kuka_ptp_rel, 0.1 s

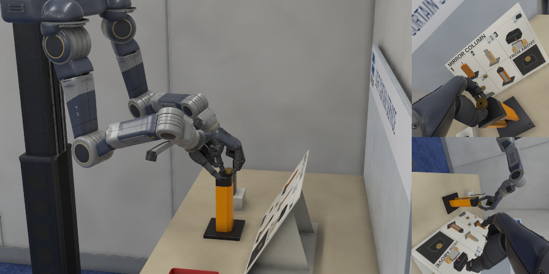R joints 15 15 7 93 51 -98 -128, 490 -191 313, 63 16 -76, -24 97 0, 59, tips 15 -4 124, 16 97 126, 6 43 74, -10 40 66, -21 39 59. L joints 33 18 -70 91 -7 -68 42, 485 67 221, 0 -1 -100, -100 0 0, 21, tips 13 -28 124, 24 -63 125, 5 -65 125, -10 -42 56, -22 -41 51. Torso joints 802. Base. Camera 773 -1722 871, -19 94 -29, 98 19 -1

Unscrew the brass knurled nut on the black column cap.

R: GRIP(58.8)
L: PTP_REL {A1 -7.69, A2 2.25, A3 3.69, A4 -3.02, A5 -2.21, A6 -7.46, A7 12.89}
L: GRIP(6.3)
